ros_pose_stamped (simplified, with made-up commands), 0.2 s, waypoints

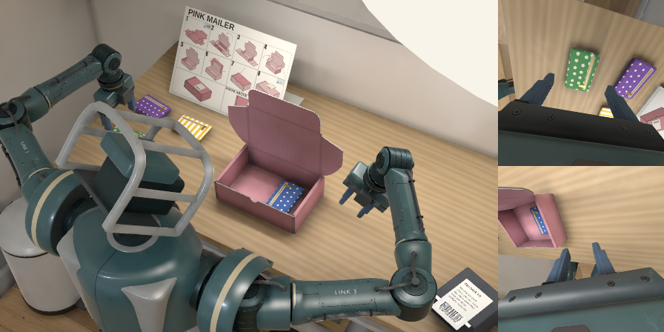R 475 -248 911, -1 40 -91, 0 -91 -40, 40. L 493 458 847, 1 0 -100, 100 0 1, 91. Base. Camera -612 -713 2340, 56 38 -74, 52 -85 -5
right_pose: {position: {x: 0.4754, y: -0.2480, z: 0.9105}, orientation: {x: -0.978, y: -0.003, z: 0.005, w: 0.207}}
right_gripper: {position: 0.0402}
left_pose: {position: {x: 0.4929, y: 0.4580, z: 0.8468}, orientation: {x: 0.708, y: 0.706, z: 0.001, w: 0.004}}
left_gripper: {position: 0.0911}
base: {forward: 0.0000, left: 0.0000, turn_left: 0.000}

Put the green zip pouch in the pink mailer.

right_pose: {position: {x: 0.4754, y: -0.2480, z: 0.9102}, orientation: {x: -0.978, y: -0.003, z: 0.005, w: 0.206}}
left_pose: {position: {x: 0.4919, y: 0.4580, z: 0.8078}, orientation: {x: 0.707, y: 0.707, z: 0.000, w: 0.003}}
left_gripper: {position: 0.0857}
base: {forward: -0.0002, left: -0.0002, turn_left: 0.000}
